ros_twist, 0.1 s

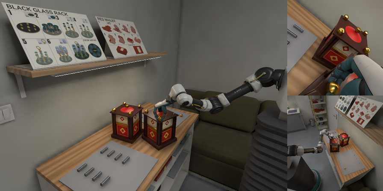R 483 -582 239, 1 1 -100, 33 -94 -1, 18, tips 16 30 124, 24 62 125, 6 63 125, -10 43 56, -22 42 51. Base. Camera 1167 85 724, -60 -73 -33, -78 63 0

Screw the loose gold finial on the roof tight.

twist: {linear: {x: 0.000, y: -0.003, z: -0.002}, angular: {x: -0.01, y: 0.00, z: -1.90}}
gripper: {position: 0.003}
thumb: {thumb_x: 0.000, thumb_y: 0.000, thumb_z: 0.000}
index: {index_x: 0.000, index_y: 0.000, index_z: 0.000}
middle: {middle_x: 0.000, middle_y: 0.000, middle_z: 0.000}
ring: {ring_x: 0.000, ring_y: 0.000, ring_z: 0.000}
little: {little_x: 0.000, little_y: 0.000, little_z: 0.000}
cmd_vel: {linear: {x: 0.000, y: 0.000}, angular: {z: 0.00}}
